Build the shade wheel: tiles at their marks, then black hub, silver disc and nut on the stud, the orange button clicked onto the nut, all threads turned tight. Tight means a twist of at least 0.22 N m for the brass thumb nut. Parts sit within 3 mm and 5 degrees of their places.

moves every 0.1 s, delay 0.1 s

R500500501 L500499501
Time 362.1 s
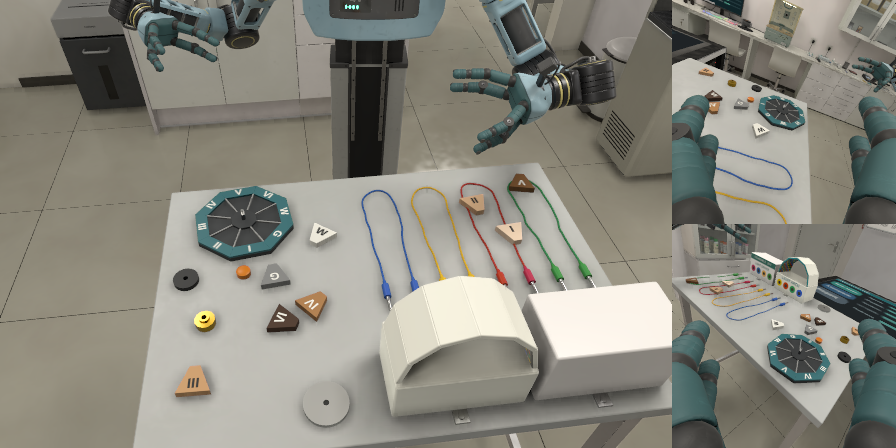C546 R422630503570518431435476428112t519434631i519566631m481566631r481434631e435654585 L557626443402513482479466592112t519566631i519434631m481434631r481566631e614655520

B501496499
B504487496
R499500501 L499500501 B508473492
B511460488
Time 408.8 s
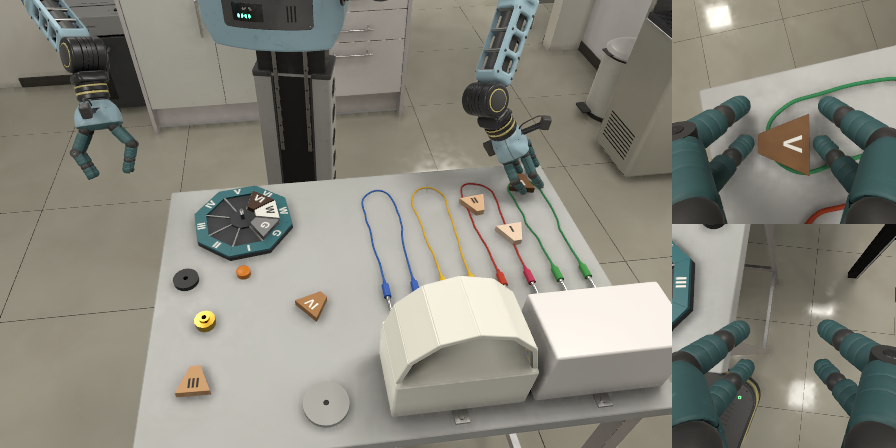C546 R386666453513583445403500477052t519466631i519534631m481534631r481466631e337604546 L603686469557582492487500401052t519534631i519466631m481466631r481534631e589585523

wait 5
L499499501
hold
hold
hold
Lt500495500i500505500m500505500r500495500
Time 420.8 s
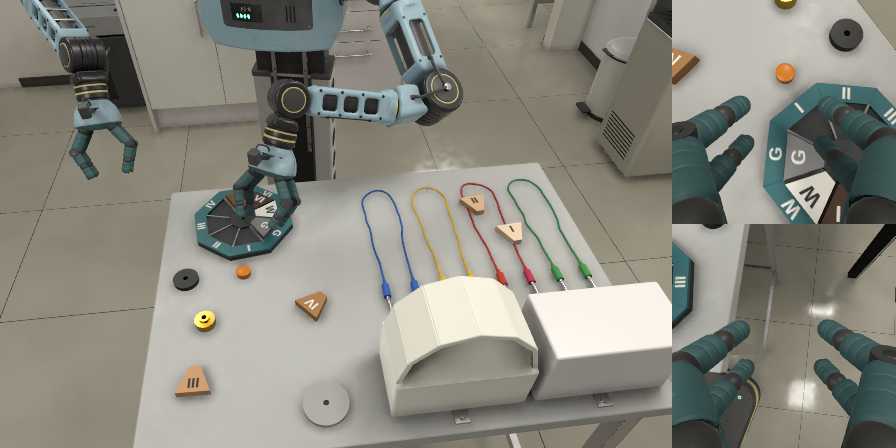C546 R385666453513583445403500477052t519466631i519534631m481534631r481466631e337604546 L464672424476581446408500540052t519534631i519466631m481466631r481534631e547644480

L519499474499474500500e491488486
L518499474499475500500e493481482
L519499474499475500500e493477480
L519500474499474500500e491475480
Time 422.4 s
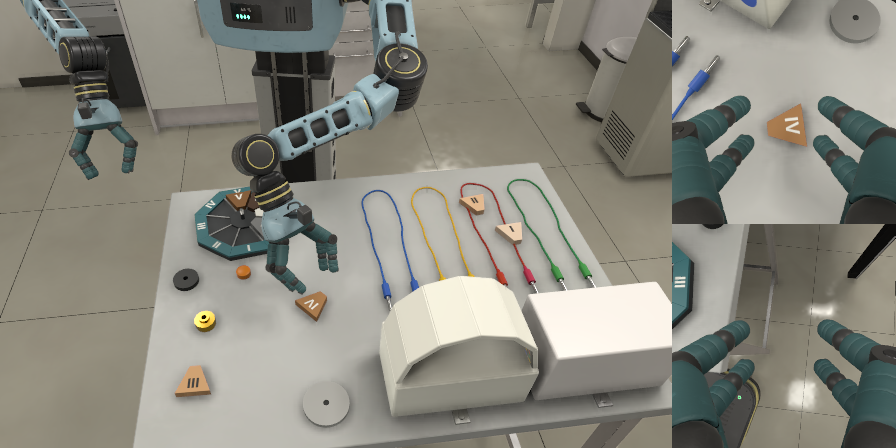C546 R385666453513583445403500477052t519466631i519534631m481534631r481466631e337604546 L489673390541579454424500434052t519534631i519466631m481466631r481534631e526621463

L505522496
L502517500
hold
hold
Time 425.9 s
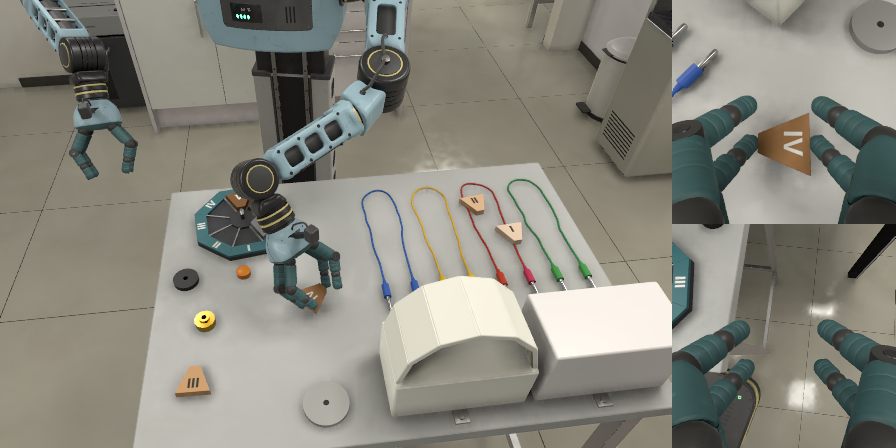C546 R385666453513583445403500477052t519466631i519534631m481534631r481466631e337604546 L490679387545579457431500428042t519529631i519471631m481470631r481530631e520623463

L491477514500508500500m500503500r500496500
L483483524500514500500
L477488531500519500500r500496499
L472494536500522500500m500504499
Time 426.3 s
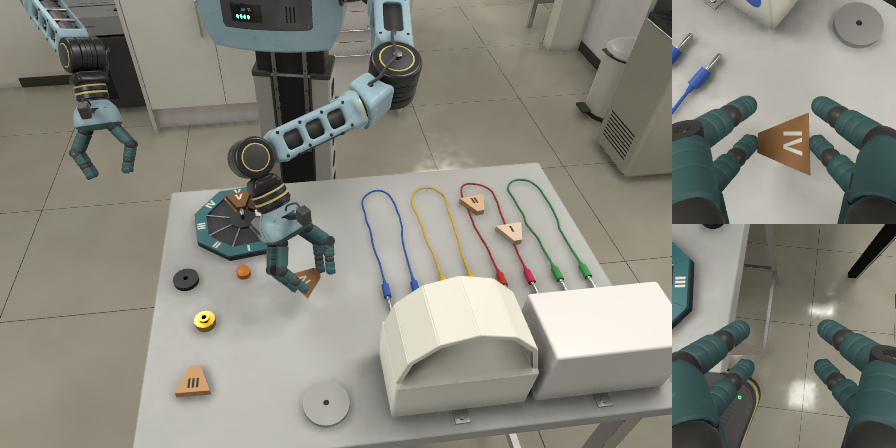C546 R385666453514583445403501477052t519466631i519534631m481534631r481466631e337604546 L487673391540578453424500435042t519529631i519471631m481470631r481529631e525621463

L470497538501524500500
L469499539501524500500
L469500539501525500500
L469500539501525500500m500504500
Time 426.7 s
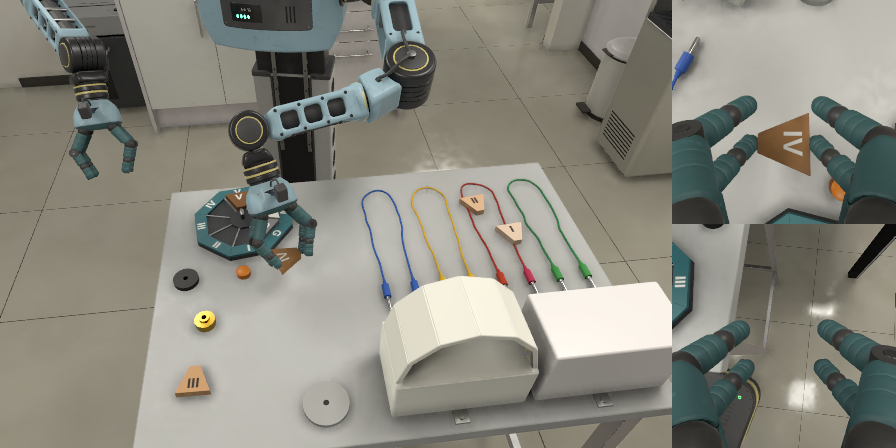C546 R385666453514583445403501477052t519466631i519534631m481534631r481466631e337604546 L477672403527578444410500456042t519529631i519471631m481470631r481529631e531621463

L469501539500525500500
L469500538500524500500m500505500
L469500538500524501500
L469500538501524501500m500505499r500496499
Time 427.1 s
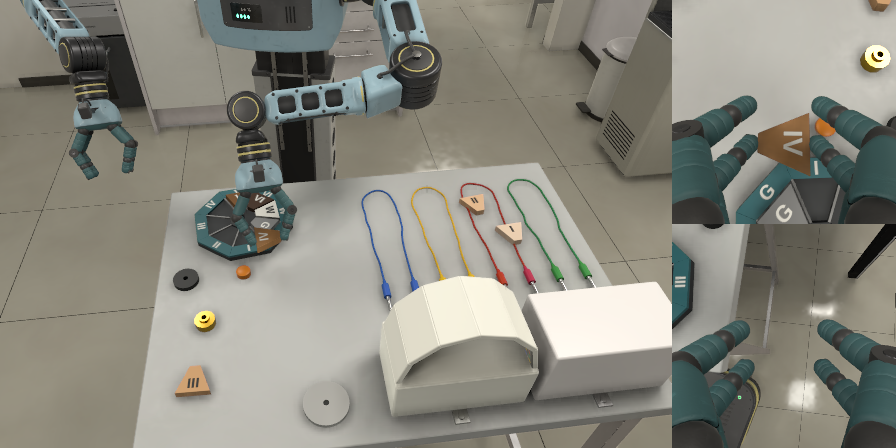C546 R385666453514583445403501477052t519466631i519534631m481534631r481466631e337604546 L466672414511578439402500482042t519529631i519471631m481471631r481530631e534621464

L469500538501525500500
L470500538501525500500r500495500
L469500537500525500500
L469500537500524500500
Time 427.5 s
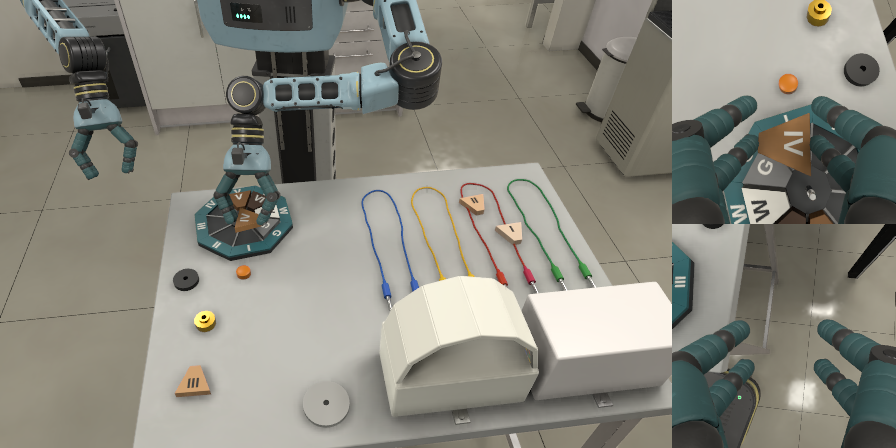C546 R385666453514583445403500477052t519466631i519534631m481534631r481466631e337604546 L456672426495579438400500509042t519529631i519471631m481471631r481530631e535622464

L469500537500524501500
L470501537501524501500
L471503536501524500500r500494499
L475507531501520500500
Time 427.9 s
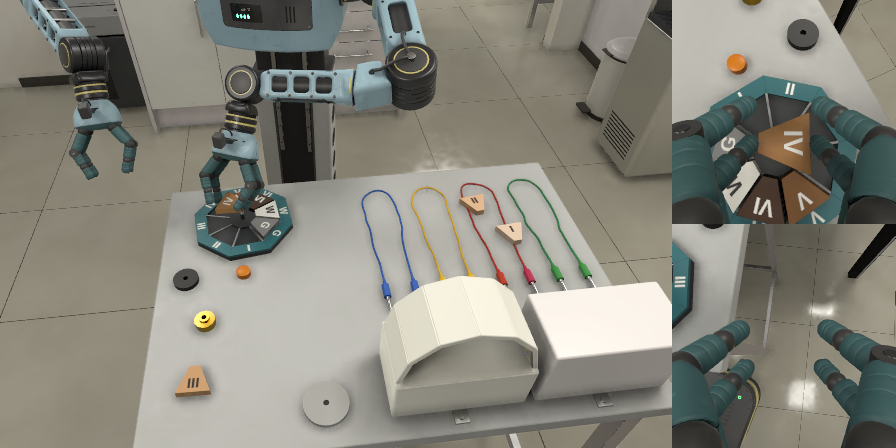C546 R385666453514583445403500477052t519466631i519534631m481534631r481466631e337604546 L445672438478578442406500535042t519529631i519471631m481471631r481530632e533622464

L481511524500516500500
L489517515
L496520508
L499516503r500494498
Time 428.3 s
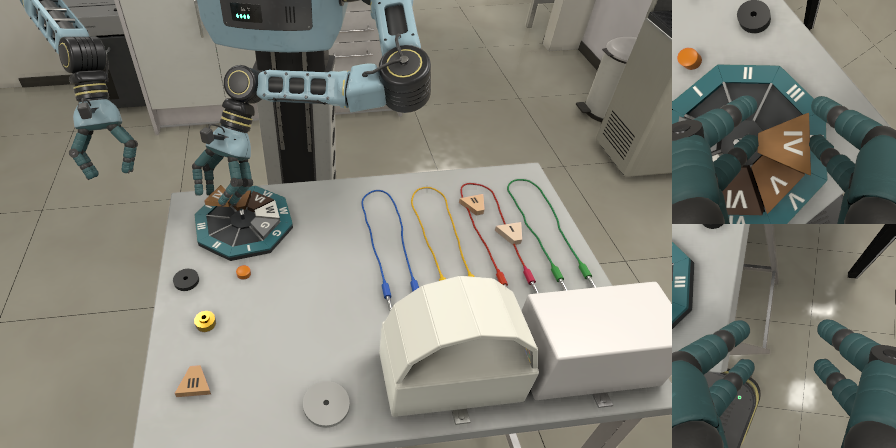C546 R385666453513583445403500477052t519466631i519534631m481534631r481466631e337604546 L439676445470579446413501550042t519529631i519471631m481471631r481529631e531623464

hold
Lm500505498
L501501501
hold
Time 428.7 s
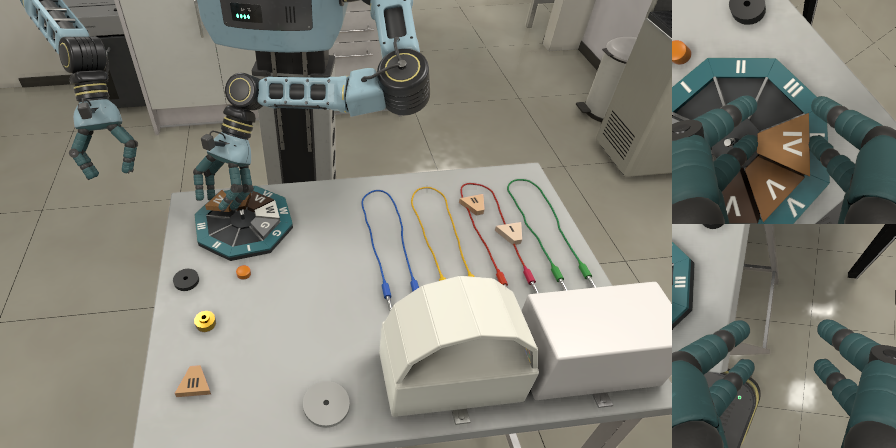C546 R385666453513583445403500477052t519466631i519534631m481534631r481466631e337604546 L438679445469579447414500551042t519529631i519471631m481470631r481529631e530625465

Lm500506499
hold
L501502500
L501505500500501500500
L501508500r500494500
L501508501
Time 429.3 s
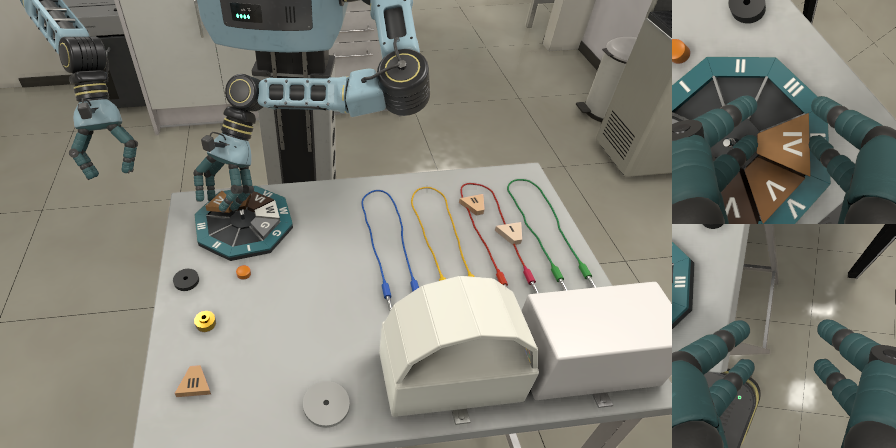C546 R385666453513583445403500477052t519466631i519534631m481534631r481466631e337604546 L438680445469579447414500551042t519529631i519471631m481470630r481529631e530626465

L501507501m500507500
hold
L501502501
Lr500494499
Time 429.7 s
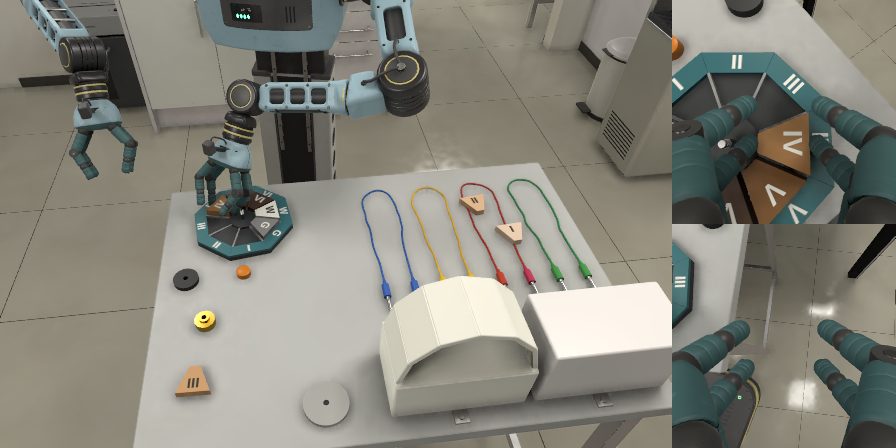C546 R385666453513583445403500477052t519466631i519534631m481534631r481466631e337604546 L438683445469579447414500551042t519529631i519471631m481471631r481529631e530627465

hold
hold
Lt500505500i500495500m500501499r500500499
Lm500500499r500501499
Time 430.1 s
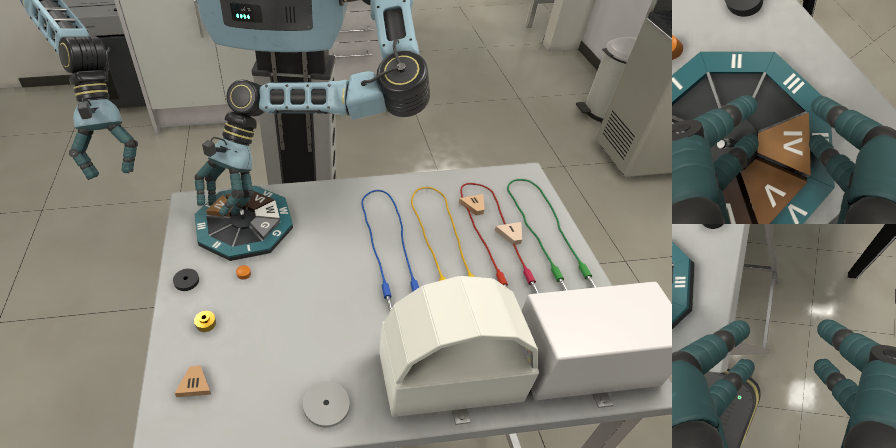C546 R385666453513583445403500477052t519466631i519534631m481534631r481466631e337604546 L438683445469579447414500551042t519529631i519471631m481471631r481529631e530627465

Lm500499499r500501499
Lm500499500r500501499
Lm500498500r500502500
Li500499500m500497500r500502500
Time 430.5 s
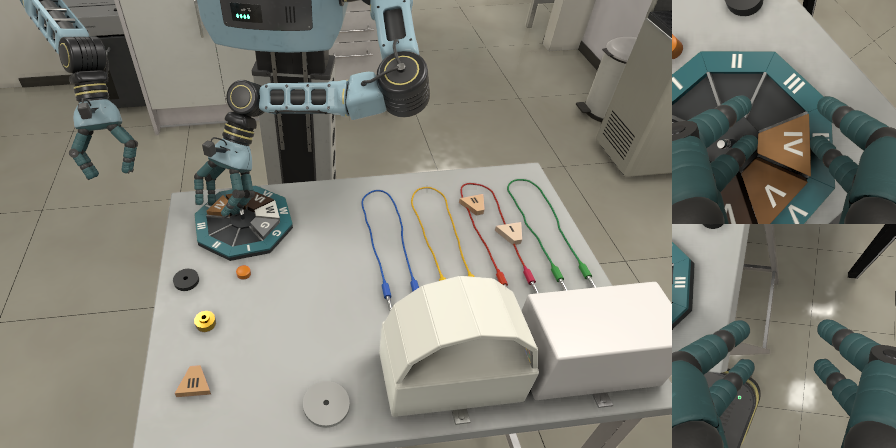C546 R385666453514583445403500477052t519466631i519534631m481534631r481466631e337604546 L438683445469579447414500551051t519534631i519467631m481469631r481531630e530627465

Lr500503501
L501497501
L501492501
L501484501m500499500
L507481500500497500500
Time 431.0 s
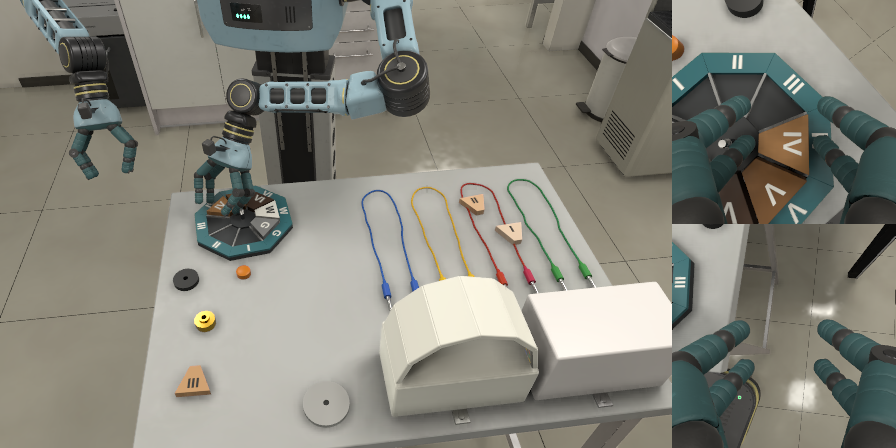C546 R385666453513583445403500477052t519466631i519534631m481534631r481466631e337604546 L438682445469579447414500551051t519534631i519466631m481467631r481534631e530626465

L518483499500492500500
L532488498500486500500
L544493497500481500500
L552496496500477500500
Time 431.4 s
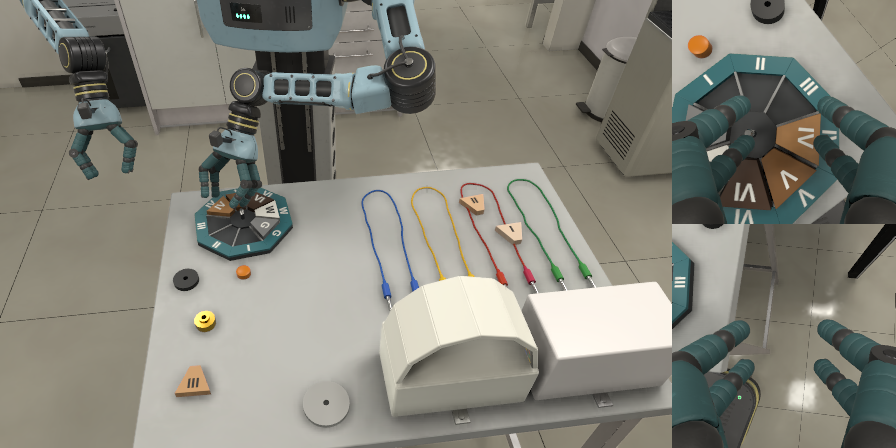C546 R385666453514583445403501477052t519466631i519534631m481534631r481466631e337604546 L444677445473579444410500543051t519534631i519466631m481466631r481534631e533624465

L556498496500475500500
L557498496500474500500
L558499496500474500500
L558499496501474500500
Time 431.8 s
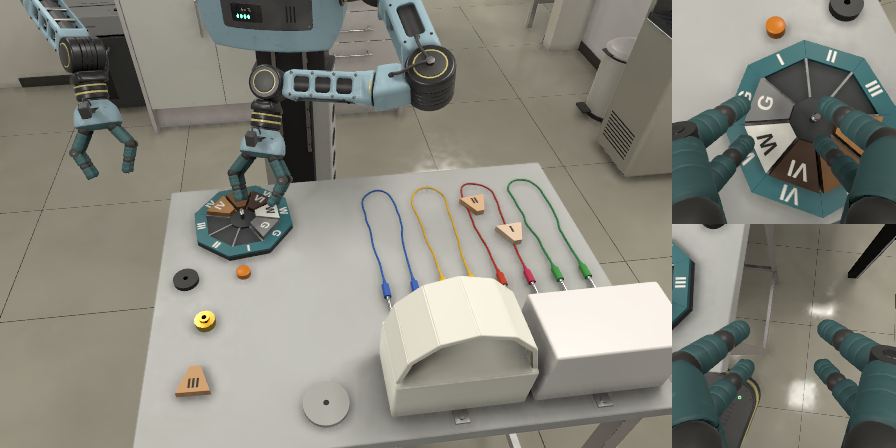C546 R385666453514583445403501477052t519466631i519534631m481534631r481466631e337604546 L462676443488579440402500518052t519534631i519466631m481466631r481534631e542625467

L558500496501474499500
L558500495501474499500
L558500495500474499500
L558500495500474499500
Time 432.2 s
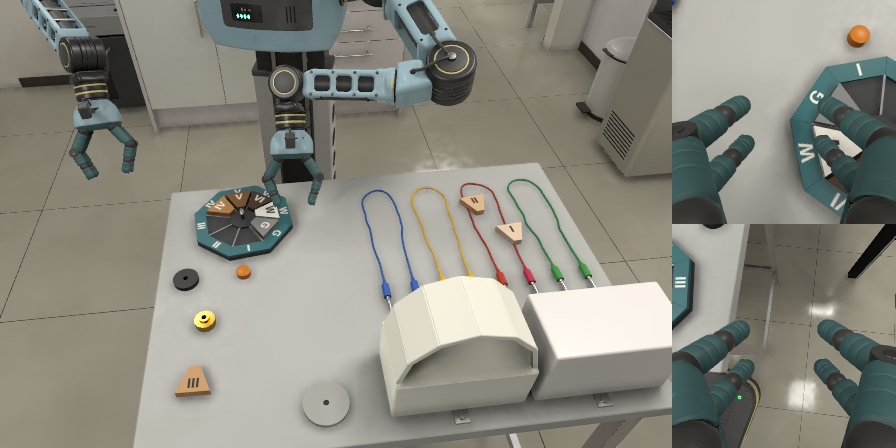C546 R385666453514583445403501477052t519466631i519534631m481534631r481466631e337604546 L480676441505580440400500491052t519534631i519466631m481466631r481534631e552625471

L558500495500474500500
L559500495500473500500
L558500495500474500500
L558500496500474499500
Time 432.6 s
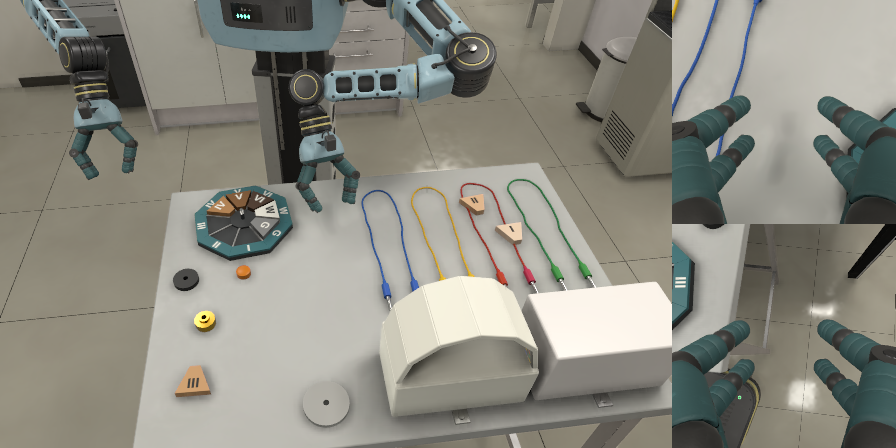C546 R385666453514583445403501477052t519466631i519534631m481534631r481466631e337604546 L499676439522580444407499463052t519534631i519466631m481466631r481534631e561624476

L558500495500474499500
L558500495500474499500
L558499495500474500500
L558499495500474500500
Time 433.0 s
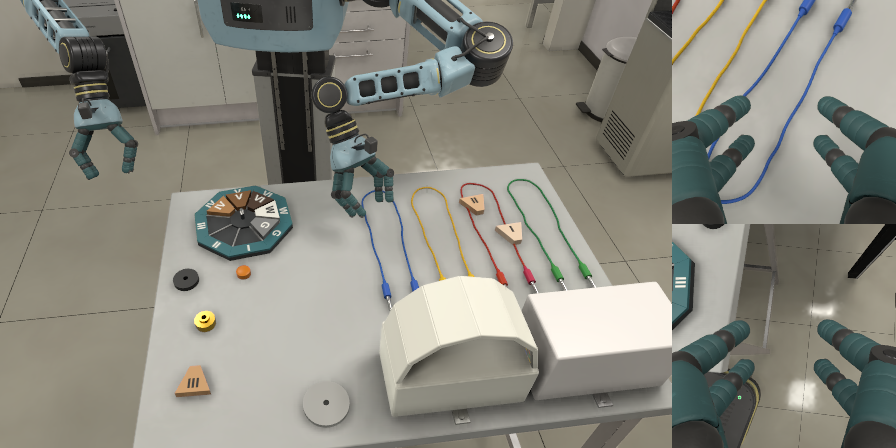C546 R385666453514583445403500477052t519466631i519534631m481534631r481466631e337604546 L517676438537580452421500438052t519534631i519466631m481466631r481534631e569621482

L557499495500474500500
L557500495500475500500
L557499495500475500500
L558499494500475500500
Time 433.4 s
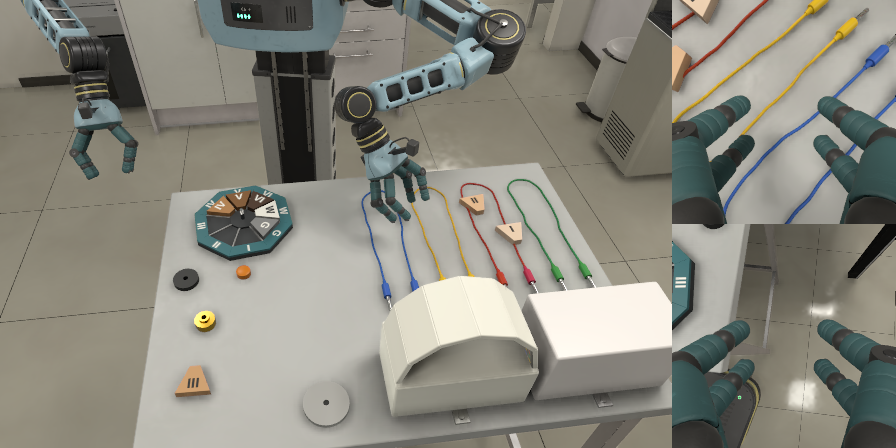C546 R385666453513583445403500477052t519466631i519534631m481534631r481466631e337604546 L536676436548580465441500419052t519534631i519466631m481466631r481534631e576618488

L558499494500474500500
L558500495500474500500
L558499495500474500500
L558499495500475500500
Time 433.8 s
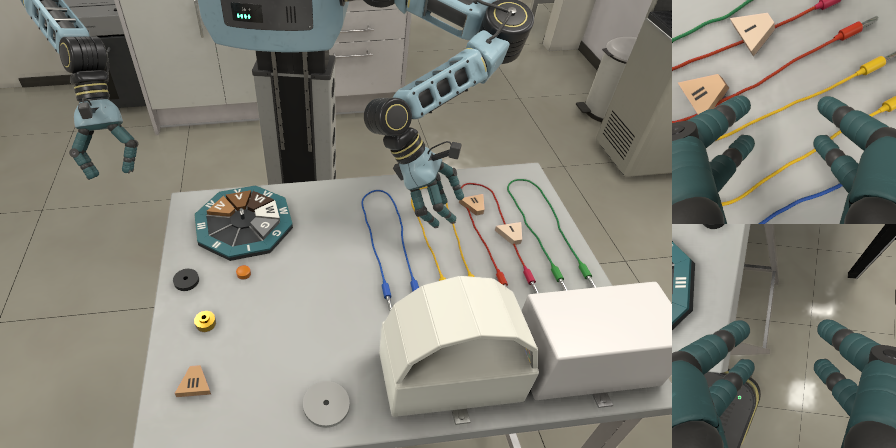C546 R385666453513583445403500477052t519466631i519534631m481534631r481466631e337604546 L554676434556580480467500406052t519534631i519466631m481466631r481534631e580615493

L557499494500475500500
L558500495500475500500
L557501494500475500500
L555502495500476500500
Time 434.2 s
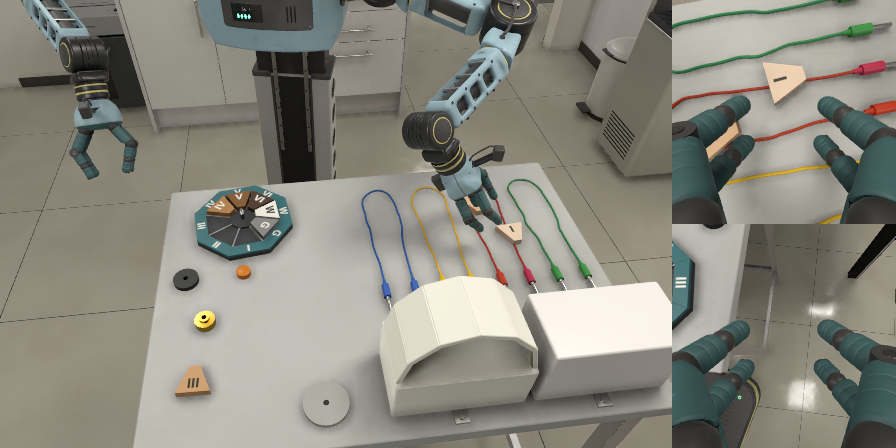C546 R385666453513583445403500477052t519466631i519534631m481534631r481466631e337604546 L573676433559581497494500400052t519534631i519466631m481466631r481534631e582614496

L550504496500478500500e498498496
L538507497499483500500
L523511498499490499500
L510511499
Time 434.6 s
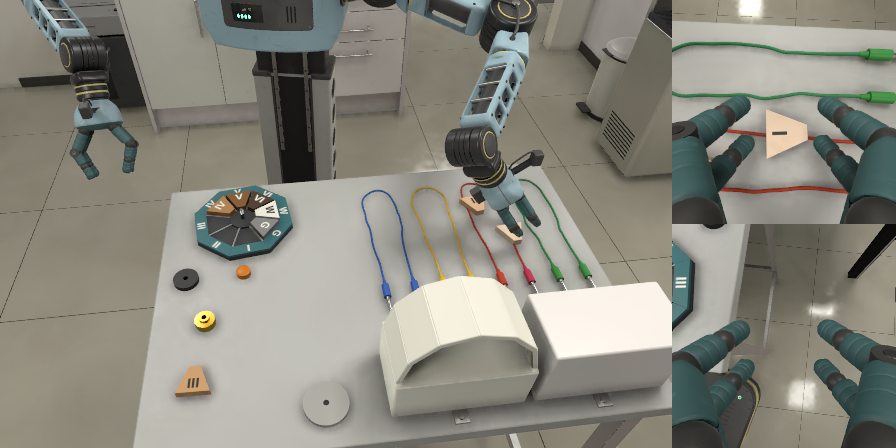C546 R386666453513583445403500477052t519466631i519534631m481534631r481466631e337604546 L588678431558581511517501402052t519534631i519466631m481466631r481534631e581613495

hold
L501503501
hold
hold
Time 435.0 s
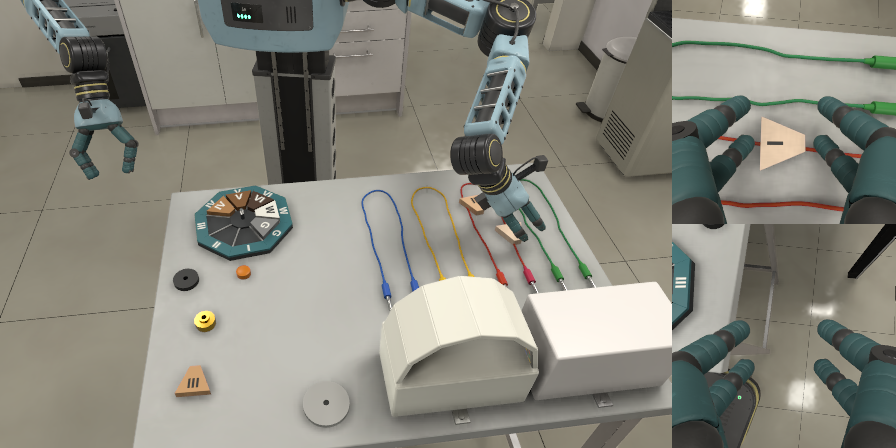C546 R385666453513583445403500477052t519466631i519534631m481534631r481466631e337604546 L590681431558581512520500402052t519534631i519466631m481466631r481534631e581614494

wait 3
L499499501
hold
hold
L499504501
L499508501
L499512502
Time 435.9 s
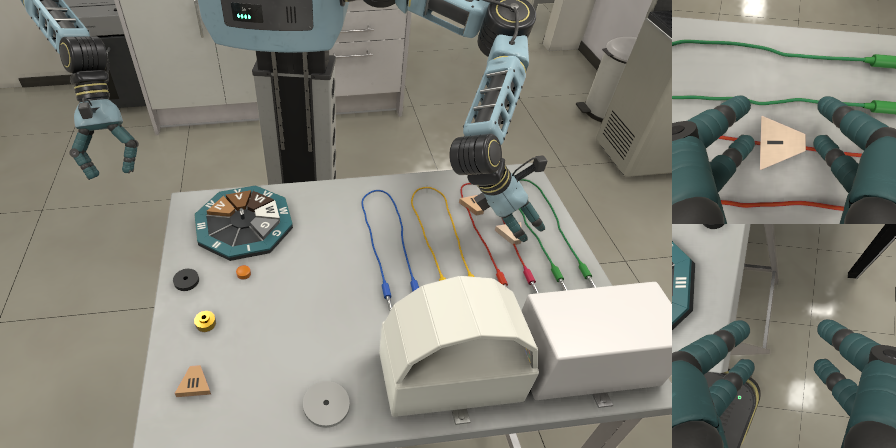C546 R385666453513583445403500477052t519466631i519534631m481534631r481466631e337604546 L589681431558581511519500402052t519534631i519466631m481466631r481534631e581614494

L499512502
L499511502
L500508501
L500505501
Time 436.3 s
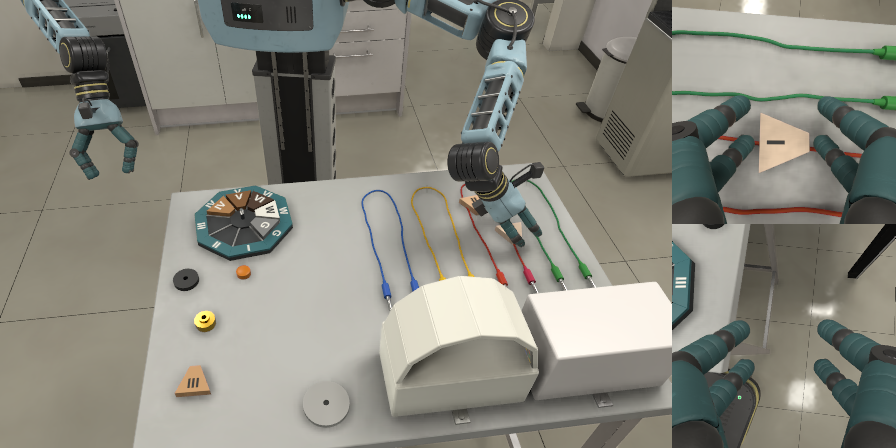C546 R386666453513583445403500477052t519466631i519534631m481534631r481466631e337604546 L589685431558580512519500402052t519534631i519466631m481466631r481534631e580615494

hold
hold
hold
Lt500495500i500505500m500505500r500495500
hold
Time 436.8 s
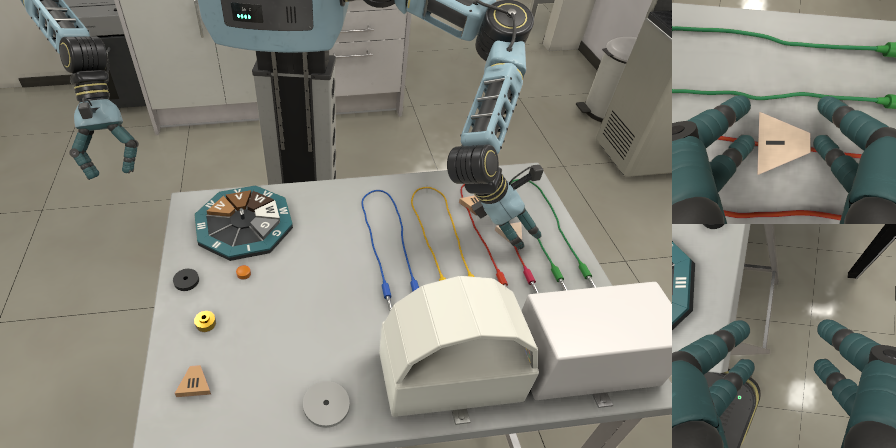C546 R385666453513583445403500477052t519466631i519534631m481534631r481466631e337604546 L589686431558581511519500402051t519534631i519466631m481466631r481534631e580616494

Lt500498500m500503500
Lt500490498i500515497m500515497r500484497
Lt500484495i500524492m500524493r500475492
L500495501t500501500i500498500m500500501r500500499
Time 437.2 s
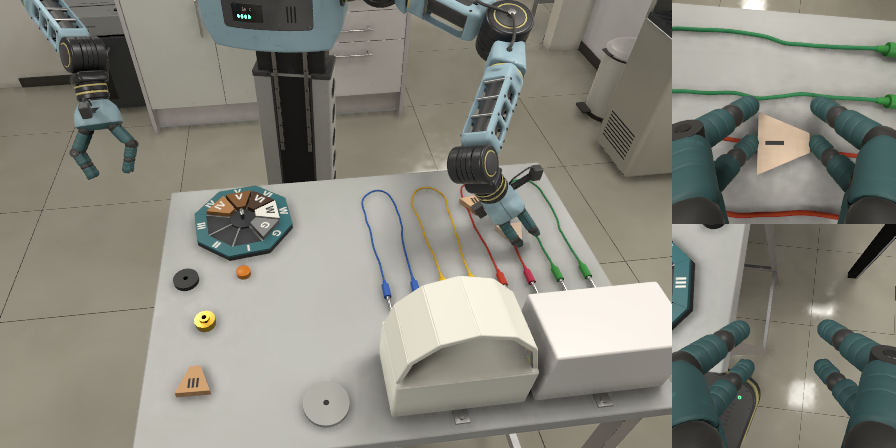C546 R385666453513583445403500477052t519466631i519534631m481534631r481466631e337604546 L589686431558581511519500402032t519525630i519477630m481471631r481529631e580616494

L500491501
L500485501
L500483501r500499500
L499486500m500502500
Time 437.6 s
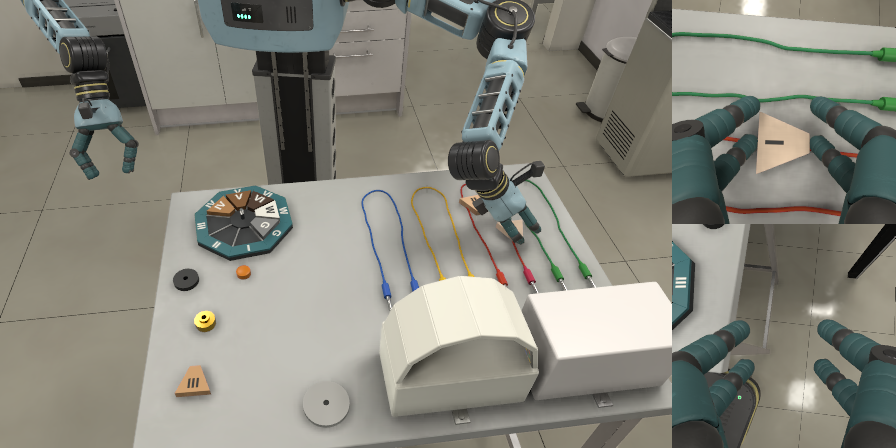C546 R386666453513583445403500477052t519466631i519534631m481534631r481466631e337604546 L589683431558581511519500402039t519528631i519473630m481469632r481530631e580615494

hold
L500496501m500503499
Lr500498500
hold
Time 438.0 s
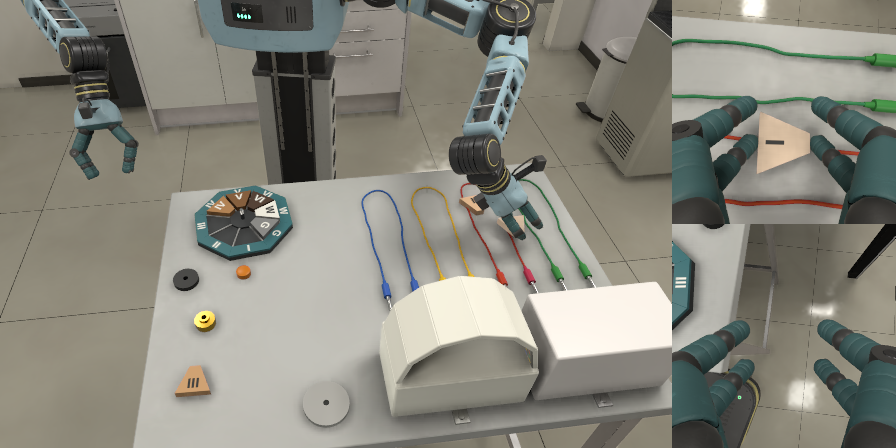C546 R385666453513583445403500477052t519466631i519534631m481534631r481466631e337604546 L589681431558581511519500402041t519529631i519472631m481470631r481530631e581614494

Lr500497500
L500498501
L499494501r500496500
L497489501500502500500
L487488501500508500500m500503499r500496500
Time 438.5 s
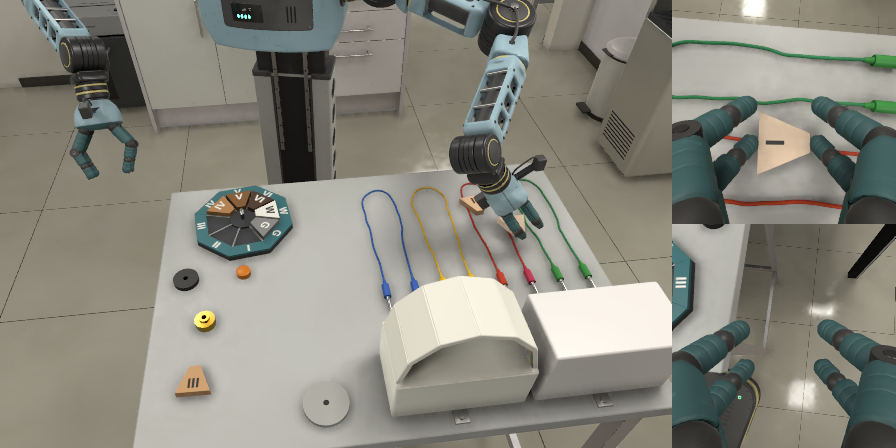C546 R386666453513583445403500477052t519466631i519534631m481534631r481466631e337604546 L589680431558581511519500402041t519529631i519471631m481470631r481530631e581614495

L477489501500514500500
L468492502500520500500
L463494502500523500500
L461497502500525500500m500504500
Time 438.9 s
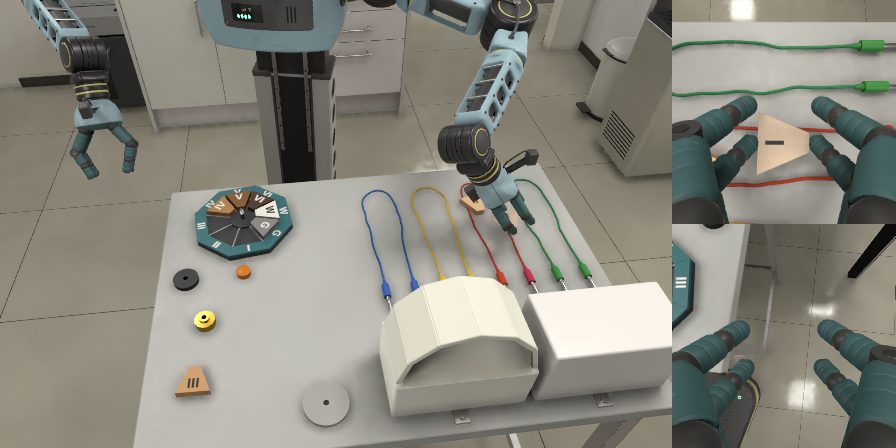C546 R386666453513583445403500477052t519466631i519534631m481534631r481466631e337604546 L584677431559581504507500400041t519529631i519471631m481470631r481530632e582613496

L461498502500525500500
L460499502500525501500
L460499501500525501500r500496499
L460499501500525501500
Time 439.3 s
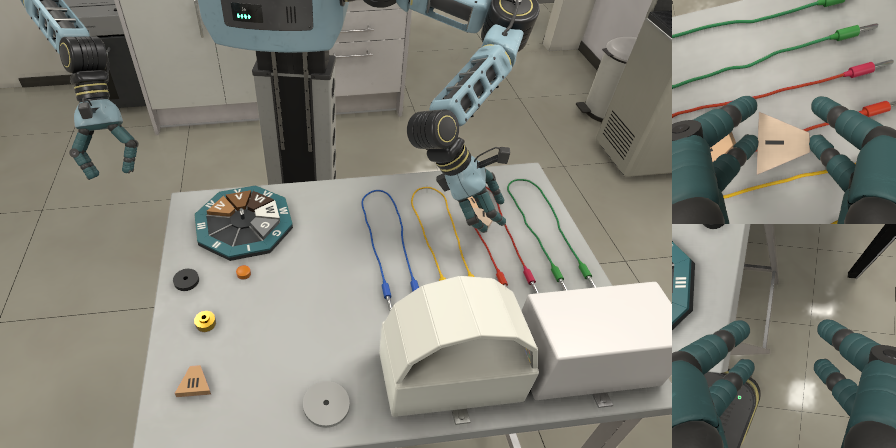C546 R385666453513583445403500477052t519466631i519534631m481534631r481466631e337604546 L571676431558580488480500402041t519529631i519471631m481470631r481530632e583613498

L461499501500525500500
L461499501500525500500m500505499r500496499
L461500502500525500500
L461500502500526500500
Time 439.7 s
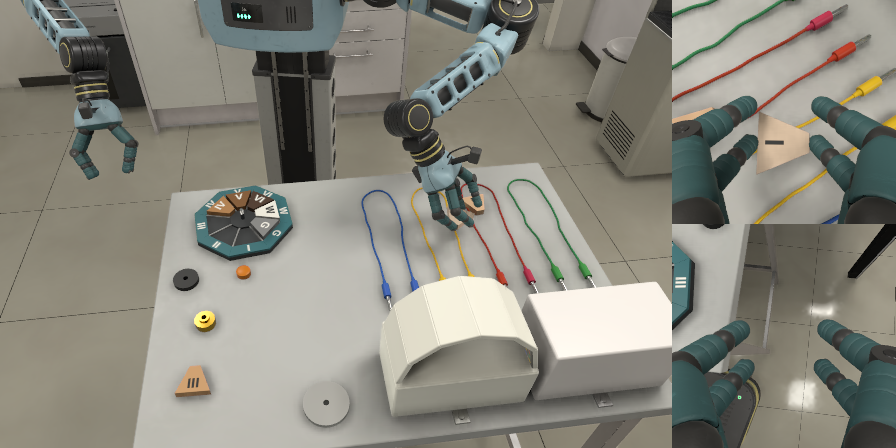C546 R385666453513583445403500477052t519466631i519534631m481534631r481466631e337604546 L558676431553580472454500411041t519529631i519471631m481470631r481529631e583613498

L461500502500526500500r500495499
L461500501500526500500
L461499501500525501500
L462499501500525501500e497499495
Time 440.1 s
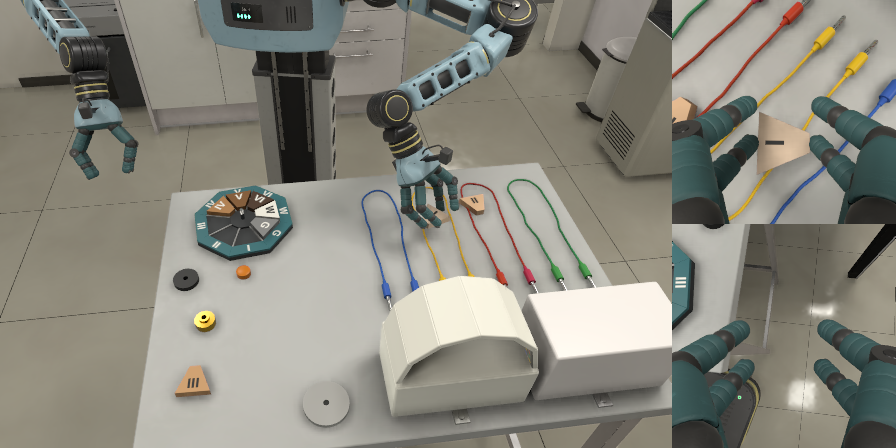C546 R385666453513583445403500477052t519466631i519534631m481534631r481466631e337604546 L546676431543580459430500428041t519529631i519471631m481471631r481529631e582614497

L462499501500525501500
L461499501500526500500
L461500501500526500500
L461499501500526500500
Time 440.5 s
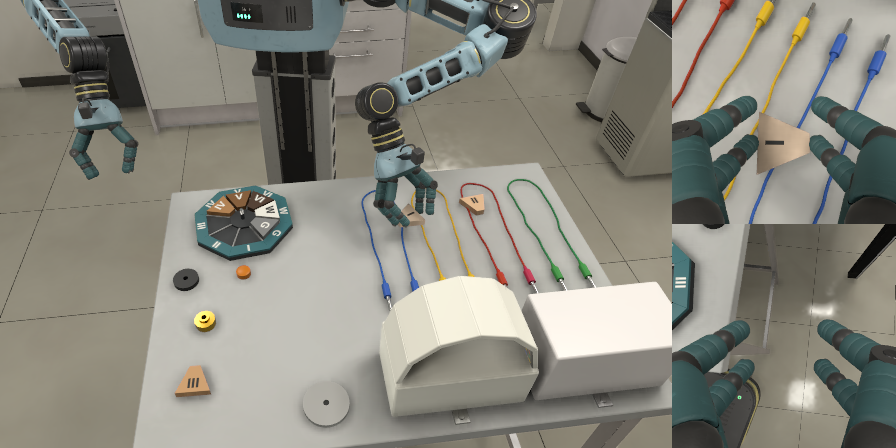C546 R385666453513583445403500477052t519466631i519534631m481534631r481466631e337604546 L533676430530581449413500450041t519529631i519471631m481471631r481529631e581614495

L462500501500525500500m500505499
L462500501500525501500
L462500501500525501500
L462499500500526501500r500494499
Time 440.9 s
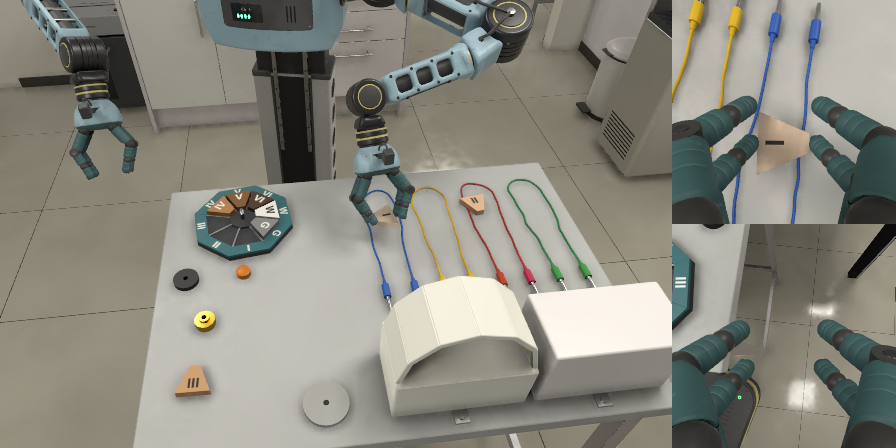C546 R385666453513583445403500477052t519466631i519534631m481534631r481466631e337604546 L520676430515581443403501476041t519529631i519471631m481471631r481529631e580615493

L462499500500526500500m500506499
L462499500500526500500
L462499500500525500500
L462499500500525501500
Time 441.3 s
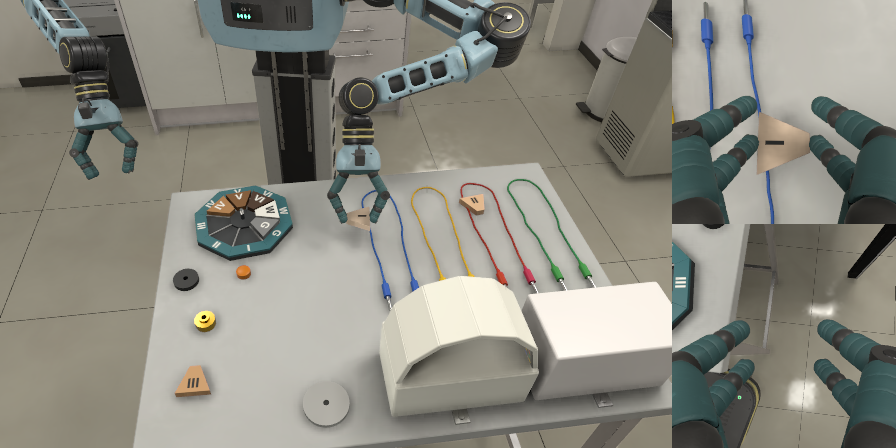C546 R385666453513583445403500477052t519466631i519534631m481534631r481466631e337604546 L508676430498581441400501504041t519529631i519471631m481471631r481529631e578616491

L462499500500525501500
L462499500500526501500
L462499500499526501500e490499487
L461499500499526501500
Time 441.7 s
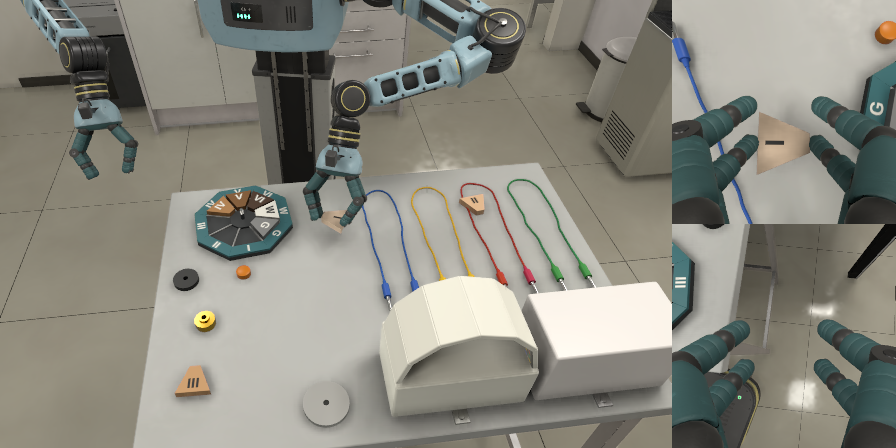C546 R385666453513583445403500477052t519466631i519534631m481534631r481466631e337604546 L495676429482581444405500531041t519529631i519471631m481471631r481529631e575618487

L462499500500525501500
L462499500500525500500
L462499499500526500500
L462499499500526500500
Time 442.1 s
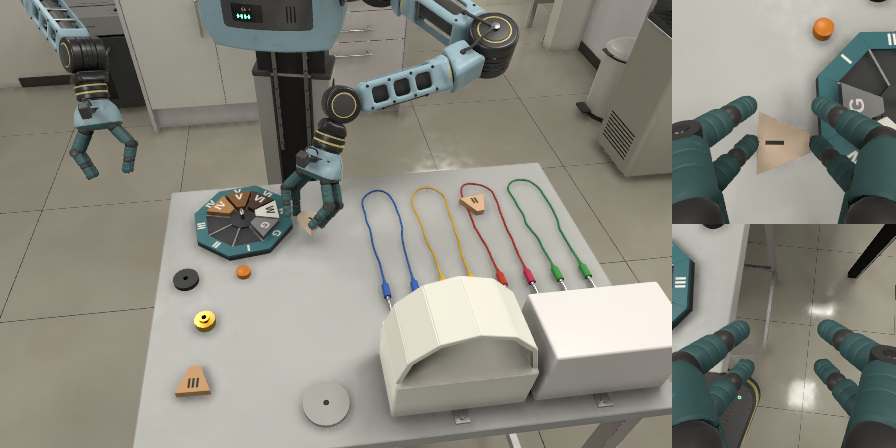C546 R385666453513583445403500477052t519466631i519534631m481534631r481466631e337604546 L482676429467581451418500557041t519529631i519471631m481471631r481529631e571617482

L462499499500526501500
L462499499500525501500r500493499
L462499499500525501500
L462499499499525501500
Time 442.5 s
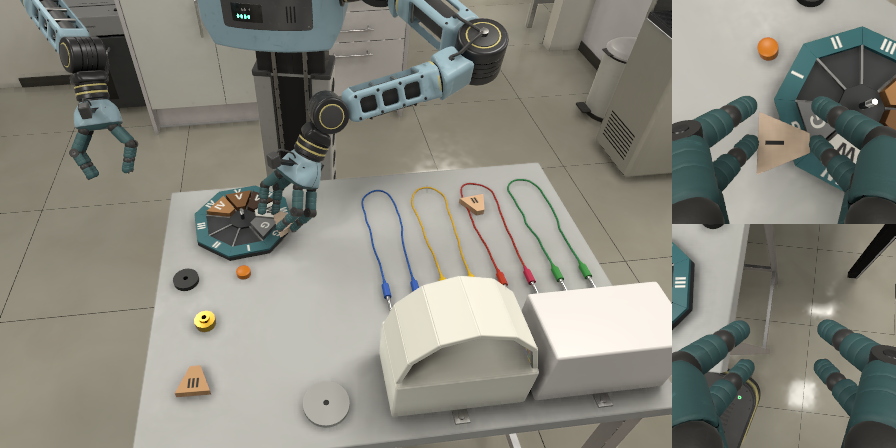C546 R385666453513583445403500477052t519466631i519534631m481534631r481466631e337604546 L469676429454581463437500578041t519529631i519471631m481471631r481529631e565618477

L462500499499525501500
L463501500499524500500m500507499
L467502499500522500500
L477506500500516500500
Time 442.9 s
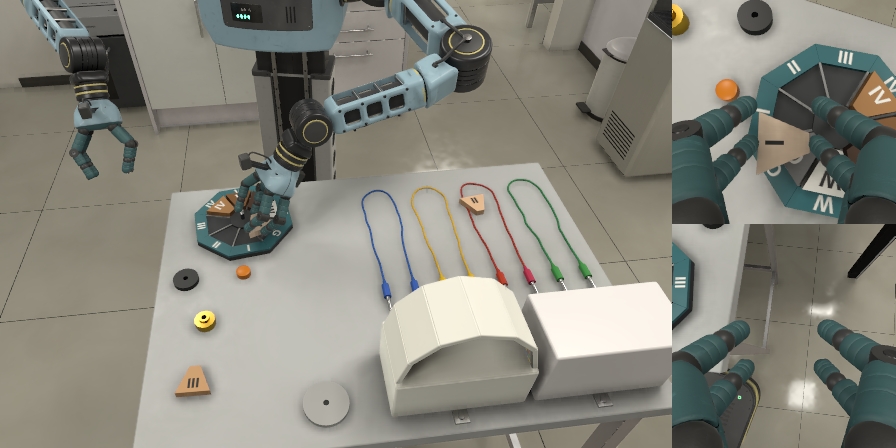C546 R385666453513583445403500477052t519466631i519534631m481534631r481466631e337604546 L457677429446581477460500592041t519529631i519471631m481471631r481529631e556618471

L488509500e486503494
L496509501e493501497
hold
hold
